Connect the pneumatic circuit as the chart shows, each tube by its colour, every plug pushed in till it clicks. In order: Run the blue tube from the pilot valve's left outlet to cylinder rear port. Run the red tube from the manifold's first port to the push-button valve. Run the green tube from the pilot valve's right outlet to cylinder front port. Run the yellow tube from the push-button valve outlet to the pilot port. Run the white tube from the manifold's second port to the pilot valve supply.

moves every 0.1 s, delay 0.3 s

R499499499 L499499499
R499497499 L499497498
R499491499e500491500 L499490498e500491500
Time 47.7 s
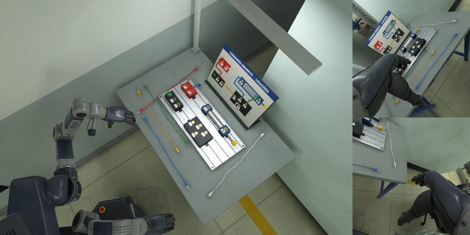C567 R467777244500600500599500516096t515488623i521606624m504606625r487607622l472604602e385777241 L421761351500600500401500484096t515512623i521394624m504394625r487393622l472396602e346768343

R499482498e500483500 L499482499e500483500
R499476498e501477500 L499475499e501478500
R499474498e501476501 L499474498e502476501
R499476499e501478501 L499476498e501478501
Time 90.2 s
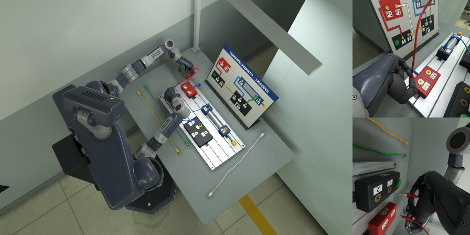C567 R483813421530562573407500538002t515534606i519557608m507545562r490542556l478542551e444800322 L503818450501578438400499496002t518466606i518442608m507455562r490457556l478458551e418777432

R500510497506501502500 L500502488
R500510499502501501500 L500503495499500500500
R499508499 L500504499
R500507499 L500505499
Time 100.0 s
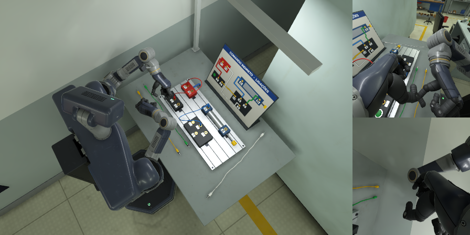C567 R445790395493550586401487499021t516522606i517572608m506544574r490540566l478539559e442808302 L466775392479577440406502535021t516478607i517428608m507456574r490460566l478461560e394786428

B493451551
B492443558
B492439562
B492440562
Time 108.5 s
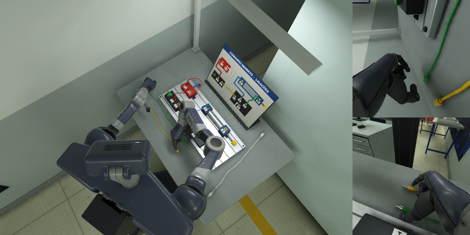C567 R492832345525586456418495443055t515499624i515593625m506544574r490540566l478539559e531767321 L435829447458563565416500445021t517478607i517428608m507456574r490460566l478461560e384802341

R498506497
R496503496
R495501494
R494500493
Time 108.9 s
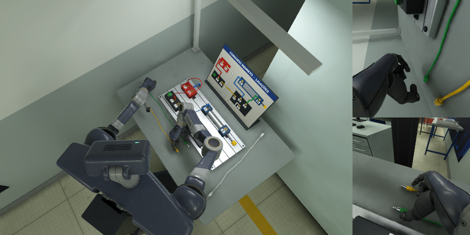C567 R491835345524586456418494443053t515500624i515593625m506544574r490540566l478539559e529769321 L435829447458563565416500445021t516478607i517428608m507456574r490460566l478461560e384802341

R493499493
R492499493
R495497495
R500491498
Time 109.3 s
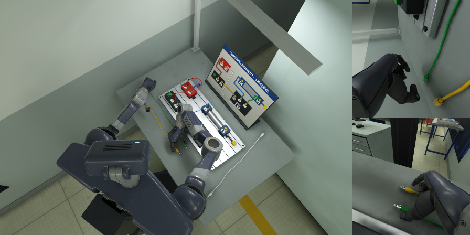C567 R489836343524587456418494443053t515500624i515593625m506544574r490540566l478539559e529770320 L435829447458563565416500445021t516478607i517428608m507456574r490460566l478461560e384802341

R502490500e503493502
R502494500
hold
hold
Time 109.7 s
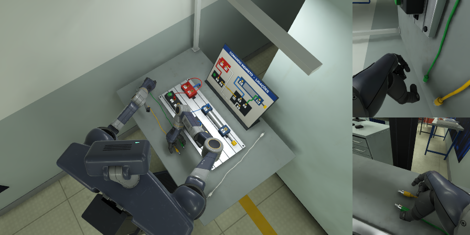C567 R486834341524587456418494443053t515500624i515593625m506544574r490540566l478539559e530770319 L435829447458563565416500445021t516478607i517428608m507456574r490460566l478461560e384802341

hold
R500500498
hold
hold
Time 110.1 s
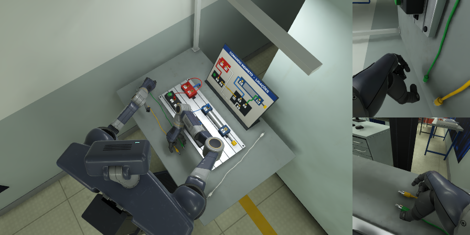C567 R487833342524587456418494443053t515500624i515593625m506544574r490540566l478539559e531769320 L435829447458563565416500445021t517478607i517428608m507456574r490460566l478461560e384802341

R501500499t500504499i500494495 L499501499t501495500i501505500
R502500500t501509494i501487484 L498504500500499500500
R503500500t501513485i501488483 L497505501i501505500
R503500501t500511484i501490489 L497505501501499501500i500503500
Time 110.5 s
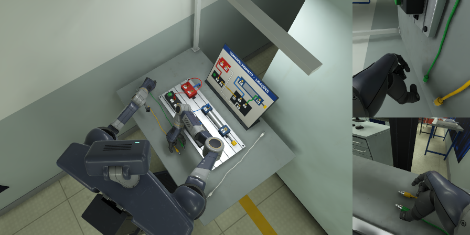C567 R487833342524587456418494443052t515501624i515592625m506544574r490540566l478539559e531769320 L435829447458563565416500445021t517478607i517428608m507456574r490460566l478461560e384802341

R504500501500501499500t500510489i501490497 L497504501t500499500i500502500
R504501500501502499500t501511496i501489500 L499502499t500498500
R504502500501503499500t502510499i501495500 L499501499500500500500t500499499i501504499l501500499
R504502500501503499500t501507500i500498500 L500502499t500499500i500501500l501500500
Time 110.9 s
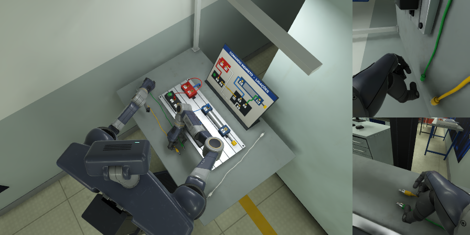C567 R488833343524587456418494443029t516516609i516575608m506544574r490540566l478539559e530769320 L434832448456563564417500444013t517473607i518434608m507456574r490460566l478461560e385803341

R504502501501503499500t500500499i501495498m500500499r500500499l500500499 L500502500
R504502501501503499500t499496499i500497500m500500501r500500501l501500500 L499502500
R504502501501503499500t500501499m500500501r500500501 L499502499500499500500i500499500
R504502501501503499500l500500501 L499502499
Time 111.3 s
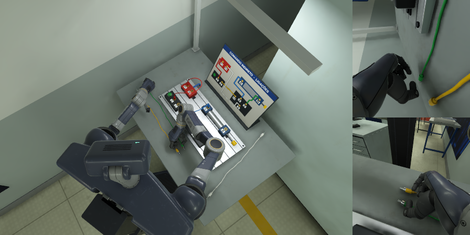C567 R490834343524587456415496447014t517527607i517568608m506544574r490540566l478539559e531769319 L433833448456563564417500444010t517471606i518436607m507456574r490460566l479461559e385803341

R504502501501503499500t501504500 L500502499
R504502501501503499500t501505499i501494498m500500499r500500499l500500499 L500502499
R504502501501502499500t501510496i502488494m500500497r500500497l501500497 L499502499
R503503501501502499500t500500501i500501500m499500500r500500499l501500500 L499503499
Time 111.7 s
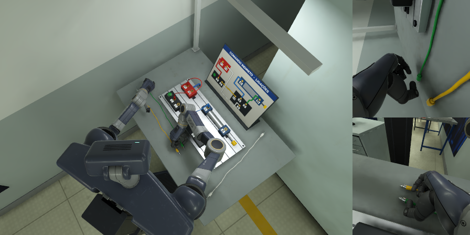C567 R491835344523587456413498451012t517527606i517565608m506544574r490540567l479539560e533769319 L433834448456563564418500443010t517471607i518435608m507456574r490460566l479461560e386803341

R502509500m500500501r500500501l500500501 L499507499
R501513499m500500502 L500510499
R500511498 L500509499
R500507498500500500500 L500506499
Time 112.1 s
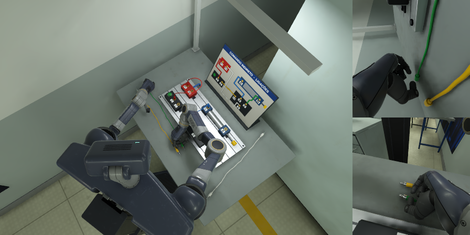C567 R493837345523587456411500454005t518532605i518560606m506544573r490540565l479539559e533770318 L432836448456563564418500443010t517471607i518435608m507456574r490460566l479461560e386803340

hold
hold
R500501498
Rt499504500i500496500 Lt500496499i500504500
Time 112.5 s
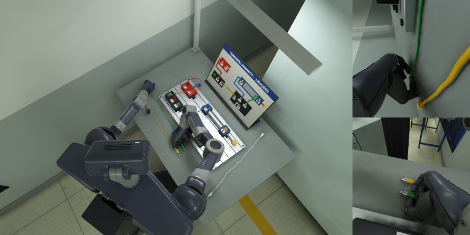C567 R493841345523587456411500454010t518529606i518564607m506544574r490540566l479539559e531772318 L432840449456563564418500443010t517471607i518435608m507456574r490460566l479461560e387804339

Rt499505500 Lt500495500
Ri500495500 L500500499i500505500
R501502498i501495500 Li501505500
Lt501498500i501505500
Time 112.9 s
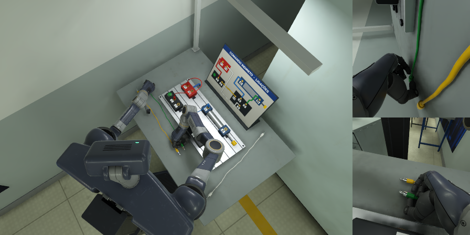C567 R493841345523587456411500454008t518531606i518563607m506544574r490540566l479539559e531772318 L432840448456563564418500443007t517469606i518437608m507456574r490460566l479461560e387804339

Rt500498500i500499500 Lt501499500i500501500
Rt500503498i500496498m500500498r500500498l500500499 Lt501500498i500502498r500500499l500500499
Rt500506497i501493496m500500497r500500497l501500497 Lt501496497i501505497m500500497r500500497l500500498
Rt500508497i501492497m500500497 Lt501494496i501507496l500500497
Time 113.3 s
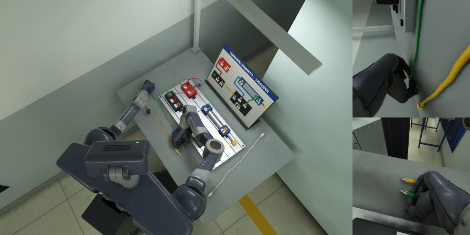C567 R493841345523587456411500454003t518534606i519558608m506544574r490540566l479539559e531772318 L432840449456563564418500443002t517466607i518441608m507456574r490460566l479461560e387804339

Rm500500497r500500497l501501497 Lm500500497r500500497
Rm500500497r500500497 Lt501493497i502508497m500500497r500500497l501499497
Rt500508497i501492497m500500497r500500497l500500498 Lt501494498i501507498m500500497r500500497
Rm500500497r500500497l500500498 Lt501493497i501508497m500500497r500500497l501499498
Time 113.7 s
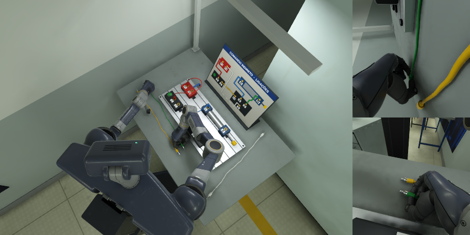C567 R493842345523587456411500454001t518534605i519557607m506544571r490540563l479539557e531772318 L432840449456563564418500443002t517466605i518442607m507456571r490460563l479461557e387804340

R500500499t501509496i502491496m500500497l500500498 L500499499t501491496i501509495m500500497r500500497l500500498
R500496499t501511495i502489494m500500497r500501497l500501498 L500495499t501489495i502511494m500500497l500500498e496498503
R500489499m500500497l500501498 L500488498t501491495i502510494m500500497r500499498l500500498e495497504
R500478499t501508497i502492496e508489502 L501476498t500494497i501506497m500500497l500499498e494495505
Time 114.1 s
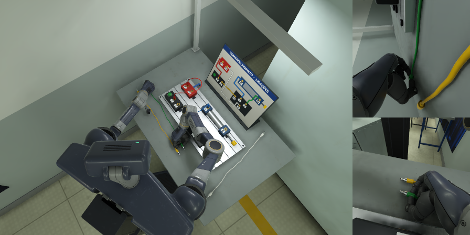C567 R493841345523587456411500454001t518535606i519557607m506544567r491540560l479540554e531772318 L432840448456563564418500443002t517466606i518442608m507456567r490460560l479460554e387804339

R500469499t501504498i501495498m500501498r499501498l500501499e511485502 L502467497t500496498i501505498m500499498r499499499e492493508
R501461500501501500500e515484500 L504459495499500499500r499499499e490491513
R503455501503502501500t501505498m500501499r499501499e519483497 L509454493498500498500i501505497l500499499e491488519
R507450502506503504500i501495497r500501499e526481492 L522449487494502495500r500499499
